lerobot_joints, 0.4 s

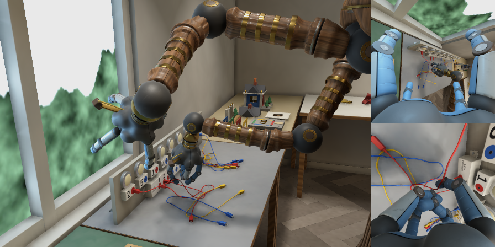R joints -65 38 56 80 -41 -88 66, 716 60 98, 26 -13 -96, 50 -83 25, 0, tips 0 18 152, 22 0 179, 0 -24 110, -22 0 179. L joints -5 103 111 104 -61 -114 57, 704 455 439, 61 -61 -51, 56 -13 82, 195, tips 0 110 179, 110 0 179, 0 -110 179, -110 0 179. Torso joints 423. Base. Camera 186 1275 747, 37 -88 -29, -93 -38 -3
{"right_j1.pos": -64.9, "right_j2.pos": 38.0, "right_j3.pos": 55.5, "right_j4.pos": 79.9, "right_j5.pos": -40.9, "right_j6.pos": -87.9, "right_j7.pos": 66.2, "right_grip.pos": 0, "right_thumb_x.pos": 0.0, "right_thumb_y.pos": 17.9, "right_thumb_z.pos": 152.4, "right_index_x.pos": 22.2, "right_index_y.pos": 0.0, "right_index_z.pos": 178.7, "right_middle_x.pos": 0.0, "right_middle_y.pos": -23.6, "right_middle_z.pos": 109.9, "right_ring_x.pos": -21.9, "right_ring_y.pos": 0.2, "right_ring_z.pos": 178.6, "left_j1.pos": -5.0, "left_j2.pos": 103.1, "left_j3.pos": 111.4, "left_j4.pos": 104.4, "left_j5.pos": -61.2, "left_j6.pos": -113.7, "left_j7.pos": 57.3, "left_grip.pos": 100, "left_thumb_x.pos": 0.0, "left_thumb_y.pos": 109.7, "left_thumb_z.pos": 178.8, "left_index_x.pos": 109.8, "left_index_y.pos": 0.0, "left_index_z.pos": 178.8, "left_middle_x.pos": 0.0, "left_middle_y.pos": -109.8, "left_middle_z.pos": 178.8, "left_ring_x.pos": -109.8, "left_ring_y.pos": 0.0, "left_ring_z.pos": 178.8, "t1.pos": 422.7, "forward.pos": 0.0, "left.pos": 0.0, "turn_left.pos": 0.0}

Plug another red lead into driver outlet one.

{"right_j1.pos": -66.2, "right_j2.pos": 35.4, "right_j3.pos": 55.9, "right_j4.pos": 83.8, "right_j5.pos": -37.3, "right_j6.pos": -85.0, "right_j7.pos": 64.0, "right_grip.pos": 0, "right_thumb_x.pos": 0.0, "right_thumb_y.pos": 22.6, "right_thumb_z.pos": 145.9, "right_index_x.pos": 22.2, "right_index_y.pos": 0.4, "right_index_z.pos": 179.2, "right_middle_x.pos": 0.0, "right_middle_y.pos": -26.2, "right_middle_z.pos": 113.7, "right_ring_x.pos": -21.8, "right_ring_y.pos": 0.4, "right_ring_z.pos": 178.8, "left_j1.pos": -5.0, "left_j2.pos": 103.1, "left_j3.pos": 111.4, "left_j4.pos": 104.5, "left_j5.pos": -61.2, "left_j6.pos": -113.7, "left_j7.pos": 57.3, "left_grip.pos": 100, "left_thumb_x.pos": 0.0, "left_thumb_y.pos": 109.7, "left_thumb_z.pos": 178.8, "left_index_x.pos": 109.8, "left_index_y.pos": 0.0, "left_index_z.pos": 178.8, "left_middle_x.pos": 0.0, "left_middle_y.pos": -109.8, "left_middle_z.pos": 178.8, "left_ring_x.pos": -109.8, "left_ring_y.pos": 0.0, "left_ring_z.pos": 178.8, "t1.pos": 422.7, "forward.pos": 0.0, "left.pos": -0.1, "turn_left.pos": 0.0}
